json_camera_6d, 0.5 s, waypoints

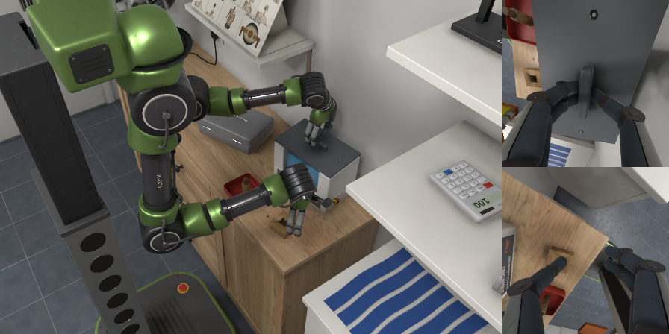R 136 159 1376, -1 75 66, -34 62 -70, 54, tips 0 -36 145, 12 36 146, -12 35 146. L 212 -83 1531, -6 75 66, 73 -42 54, 9, tips 0 13 145, 12 -13 147, -12 -14 146. Base. Camera 1232, -2 -70 -71
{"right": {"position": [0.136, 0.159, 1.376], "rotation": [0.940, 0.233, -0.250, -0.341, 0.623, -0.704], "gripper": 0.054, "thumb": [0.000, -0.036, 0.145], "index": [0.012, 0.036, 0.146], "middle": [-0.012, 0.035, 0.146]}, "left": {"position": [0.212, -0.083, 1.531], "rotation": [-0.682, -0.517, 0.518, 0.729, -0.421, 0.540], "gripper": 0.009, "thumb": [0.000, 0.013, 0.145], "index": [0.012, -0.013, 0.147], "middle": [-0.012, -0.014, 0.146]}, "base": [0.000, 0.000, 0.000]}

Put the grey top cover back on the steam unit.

{"right": {"position": [0.136, 0.159, 1.376], "rotation": [0.940, 0.232, -0.250, -0.341, 0.623, -0.704], "gripper": 0.054, "thumb": [0.000, -0.035, 0.144], "index": [0.012, 0.036, 0.146], "middle": [-0.012, 0.036, 0.146]}, "left": {"position": [0.212, -0.080, 1.533], "rotation": [-0.682, -0.515, 0.519, 0.729, -0.423, 0.539], "gripper": 0.013, "thumb": [0.000, 0.016, 0.145], "index": [0.012, -0.016, 0.147], "middle": [-0.012, -0.016, 0.146]}, "base": [0.000, 0.000, 0.000]}
